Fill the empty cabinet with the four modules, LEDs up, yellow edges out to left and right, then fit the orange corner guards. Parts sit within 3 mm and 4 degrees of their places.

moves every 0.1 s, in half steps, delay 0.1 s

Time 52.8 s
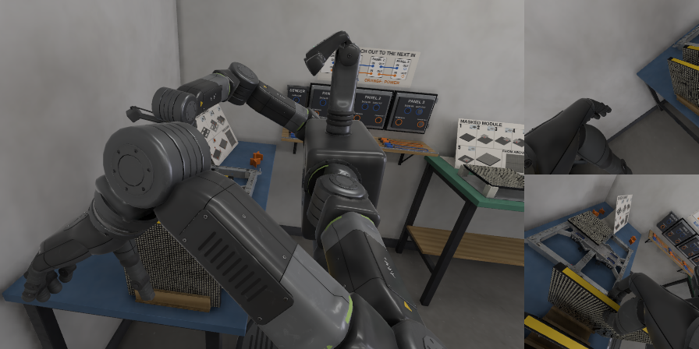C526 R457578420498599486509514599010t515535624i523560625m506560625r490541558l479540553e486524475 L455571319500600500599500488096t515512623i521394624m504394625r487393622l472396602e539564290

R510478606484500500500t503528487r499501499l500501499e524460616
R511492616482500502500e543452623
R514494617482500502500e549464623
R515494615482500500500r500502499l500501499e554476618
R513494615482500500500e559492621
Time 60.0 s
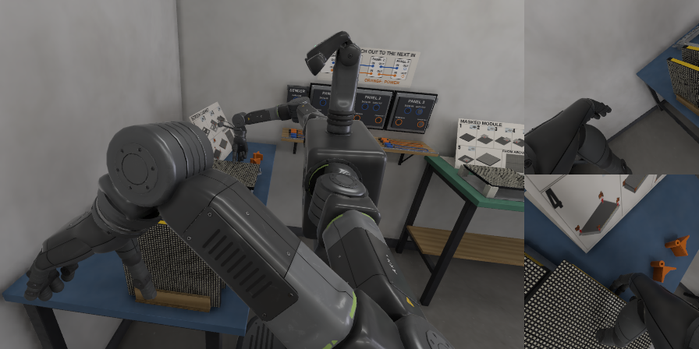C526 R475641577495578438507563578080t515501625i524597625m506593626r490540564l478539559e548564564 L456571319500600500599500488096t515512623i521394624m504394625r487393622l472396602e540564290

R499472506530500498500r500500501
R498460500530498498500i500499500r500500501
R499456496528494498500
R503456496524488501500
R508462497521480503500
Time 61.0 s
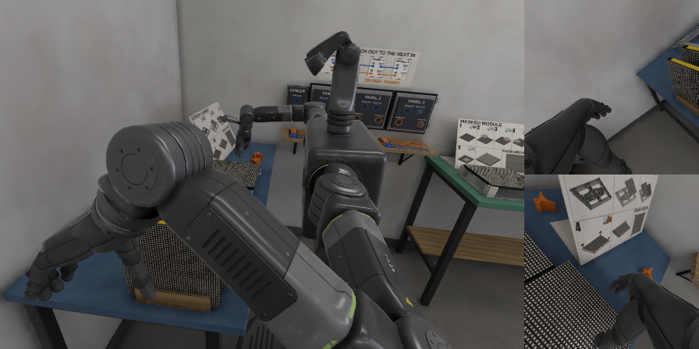C526 R482629578499597475478525594083t515498624i524596625m506596626r490540566l478539559e569570564 L456571319500600500599500488096t515512623i521394624m504394625r487393622l472396602e540564290

R544508498512464513500e584538479
R544508498510466515500e585542472
R542508498510466515500e582542467
R542508498510464515500e578534463
R542510496508466513500e573530460
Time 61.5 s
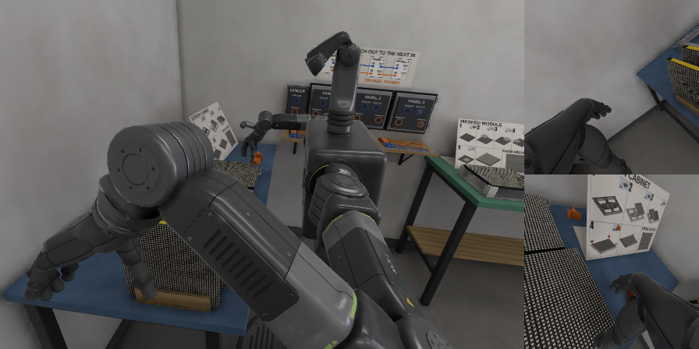C526 R493631578494599484447510584083t515498624i524596625m506596626r490540566l478539559e590579556 L456571319500600500599500488096t515512623i521394624m504394625r487393622l472396602e540564290

R536516497506472511500
R526522499506478511500
R518532500503486508500
R508532501501492504500
R502528500
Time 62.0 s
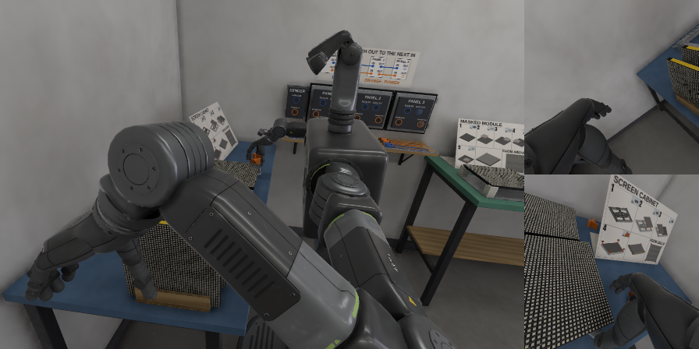C526 R501637577488598488430500571083t515498624i524596625m506596626r490540566l478539559e601583549 L456571319500600500599500488096t515512623i521394624m504394625r487393622l472396602e540563290

R498518500
R498508500
Re500508498
hold
hold
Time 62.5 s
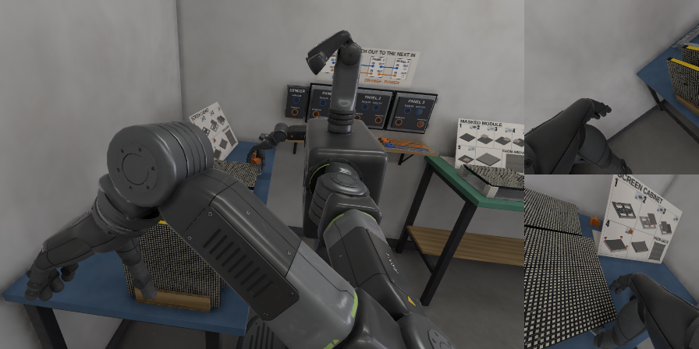C526 R501640577488598487430501571083t515498624i524596625m506596626r490540566l478539559e601584549 L456571319500600500599500488096t515512623i521394624m504394625r487393622l472396602e540564290

R494500499t500497500i500503500m500503500
R490500497
R487500494502498500500
R486500488
R488500483500500500500
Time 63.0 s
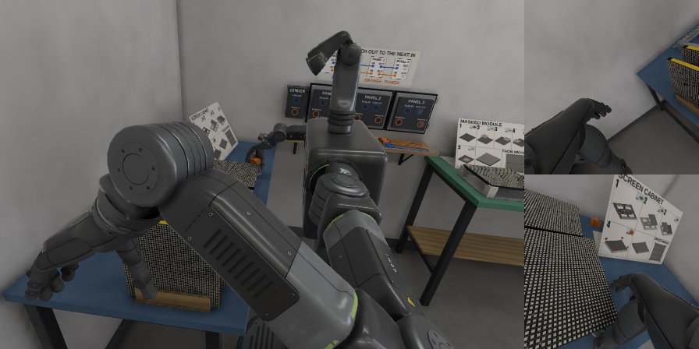C526 R499640576488599488429500570089t515495624i524599625m506599626r490540566l478539559e599583550 L456571319500600500599500488096t515512623i521394624m504394625r487393622l472396602e540564290

R487500482
R489500479
R491498477500502500500
R491498475i502498501e500510498
R491500475
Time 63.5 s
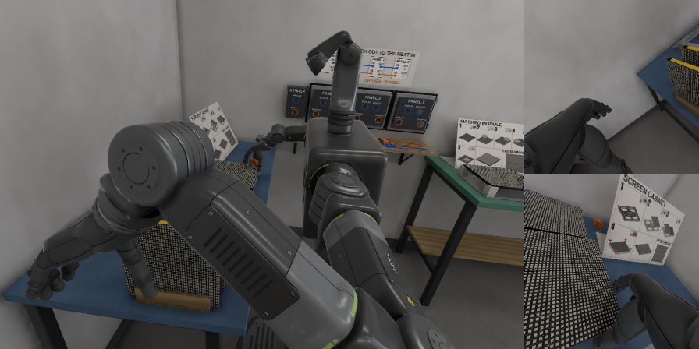C526 R497640572488599488430500572090t515495624i522601625m506599626r490540566l478539559e598584551 L456571320500600500599500488096t515512623i521394624m504394625r487393622l472396602e540564290

R493500477i502497501
R493500481500500500500i502497500
R494500485i502496500
R494500489
hold
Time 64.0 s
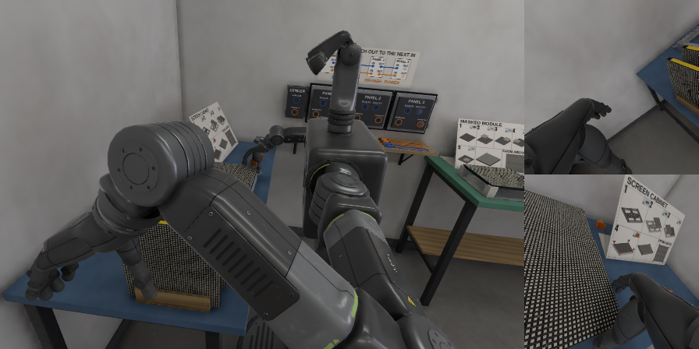C526 R496641567487598488431500572089t515495624i524598625m506599626r490540566l478539559e597584551 L456571319500600500599500488096t515512623i521394624m504394625r487393622l472396602e540563290

R498498498
hold
Ri501500500
Rt500498500i501501501m500503500
R500494500i501502501
R503486504i501503500
R505472507i500502500
